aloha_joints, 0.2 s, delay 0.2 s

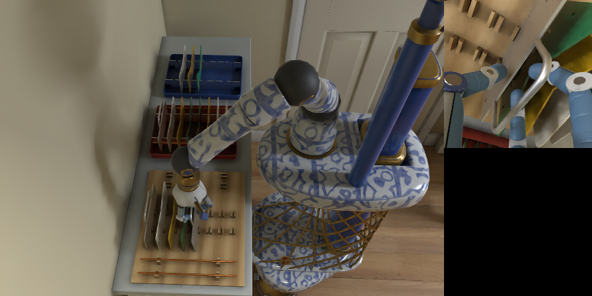R joints -65 36 -38 109 30 44 10, 425 251 80, 2 0 -100, 100 1 2, 29, tips 0 -23 147, 19 11 146, -20 11 147. Torso joints 580. Base. Camera 295 820 1143, 4 -60 -80, -100 -4 -2
[-1.127, 0.622, -0.657, 1.908, 0.515, 0.766, 0.173, 0.20, 0.000, -0.023, 0.147, 0.019, 0.011, 0.146, -0.020, 0.011, 0.147, 0.580, 0.000, 0.000, 0.000]

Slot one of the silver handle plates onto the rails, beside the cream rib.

[-1.116, 0.638, -0.640, 1.915, 0.530, 0.740, 0.163, 0.20, 0.000, -0.023, 0.146, 0.019, 0.011, 0.146, -0.020, 0.011, 0.147, 0.580, 0.000, 0.000, 0.000]
